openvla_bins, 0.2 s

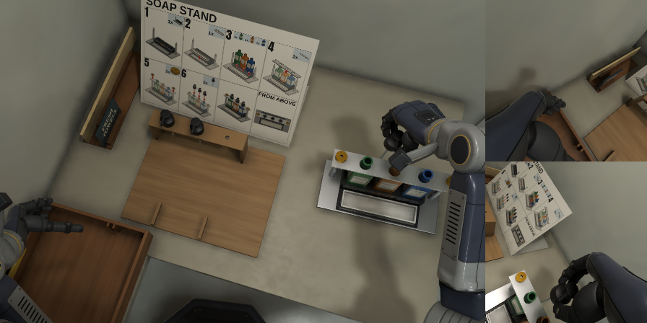R 298 -41 864, 1 35 94, -27 -90 34, 26, tips 15 26 124, 24 67 125, 7 66 125, -10 42 56, -22 42 51. L -367 110 897, 60 -2 80, 75 36 -56, 96, tips 15 12 123, 21 -106 124, 4 -106 125, -13 -107 122, -28 -104 102. Base. Camera 1072, -1 -35 -94

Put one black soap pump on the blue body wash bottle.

165 136 123 128 127 127 28 128 128 128 128 128 128 128 128 128 128 128 128 128 128 128 128 128 128 128 128 128 255 128 128 128 128 128 128 128 128 128 128 128 128 128 128 128 128 128 128
